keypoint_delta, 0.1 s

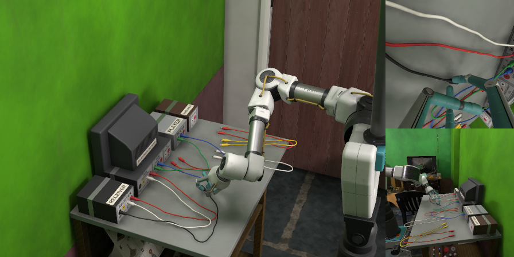R 35 1437 1718, -29 79 54, -39 -62 68, 40, tips 0 53 154, 11 6 199, -11 7 200. Base. Camera 1454, -1 56 83, 100 1 0

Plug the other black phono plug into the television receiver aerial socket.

R501508500501503496497498502i500500500m500500500 B500500500
